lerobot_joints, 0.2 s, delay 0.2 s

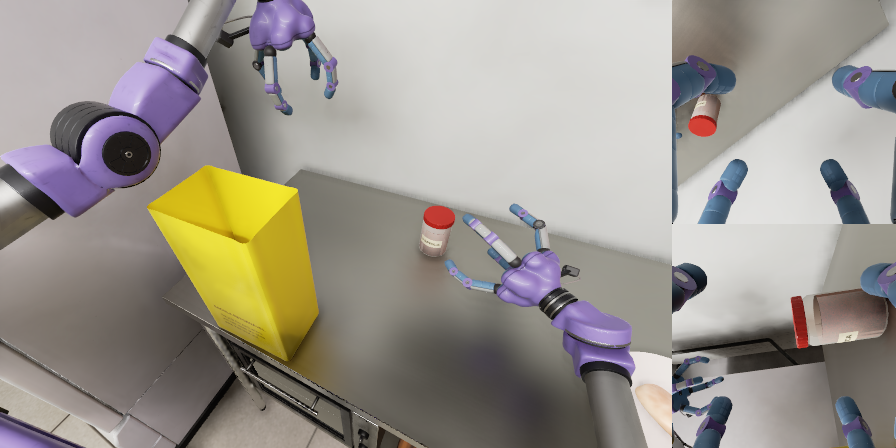R joints 2 48 82 -54 52 -53, 684 -439 139, 79 62 -3, -51 62 -60, 169, tips 0 -95 179, 94 0 179, 0 94 179, -94 0 179. L joints 91 -18 35 63 -149 -19, 773 8 428, 21 -10 -97, 17 98 -6, 116, tips 0 68 179, 67 0 179, 0 -67 179, -67 0 179. Camera 110 -279 668, 70 24 -67, 28 -96 -6
{"right_j1.pos": 2.5, "right_j2.pos": 48.2, "right_j3.pos": 81.6, "right_j4.pos": -54.4, "right_j5.pos": 51.8, "right_j6.pos": -53.2, "right_grip.pos": 87, "right_thumb_x.pos": 0.0, "right_thumb_y.pos": -94.6, "right_thumb_z.pos": 179.1, "right_index_x.pos": 94.3, "right_index_y.pos": 0.0, "right_index_z.pos": 179.1, "right_middle_x.pos": 0.0, "right_middle_y.pos": 94.2, "right_middle_z.pos": 179.1, "right_ring_x.pos": -94.2, "right_ring_y.pos": 0.0, "right_ring_z.pos": 179.1, "left_j1.pos": 91.5, "left_j2.pos": -18.2, "left_j3.pos": 35.0, "left_j4.pos": 62.6, "left_j5.pos": -148.5, "left_j6.pos": -19.5, "left_grip.pos": 59, "left_thumb_x.pos": 0.0, "left_thumb_y.pos": 67.7, "left_thumb_z.pos": 179.2, "left_index_x.pos": 67.4, "left_index_y.pos": 0.0, "left_index_z.pos": 179.1, "left_middle_x.pos": 0.0, "left_middle_y.pos": -67.4, "left_middle_z.pos": 179.1, "left_ring_x.pos": -67.4, "left_ring_y.pos": 0.0, "left_ring_z.pos": 179.1}

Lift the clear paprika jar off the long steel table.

{"right_j1.pos": 3.4, "right_j2.pos": 43.0, "right_j3.pos": 78.0, "right_j4.pos": -50.5, "right_j5.pos": 57.3, "right_j6.pos": -70.1, "right_grip.pos": 87, "right_thumb_x.pos": 0.0, "right_thumb_y.pos": -94.8, "right_thumb_z.pos": 179.1, "right_index_x.pos": 94.3, "right_index_y.pos": 0.0, "right_index_z.pos": 179.4, "right_middle_x.pos": 0.0, "right_middle_y.pos": 94.3, "right_middle_z.pos": 179.4, "right_ring_x.pos": -94.3, "right_ring_y.pos": 0.0, "right_ring_z.pos": 179.4, "left_j1.pos": 91.7, "left_j2.pos": -17.8, "left_j3.pos": 34.5, "left_j4.pos": 62.8, "left_j5.pos": -146.6, "left_j6.pos": -35.2, "left_grip.pos": 59, "left_thumb_x.pos": 0.0, "left_thumb_y.pos": 67.7, "left_thumb_z.pos": 179.2, "left_index_x.pos": 67.8, "left_index_y.pos": 0.0, "left_index_z.pos": 179.1, "left_middle_x.pos": 0.0, "left_middle_y.pos": -67.8, "left_middle_z.pos": 179.1, "left_ring_x.pos": -67.8, "left_ring_y.pos": 0.0, "left_ring_z.pos": 179.1}
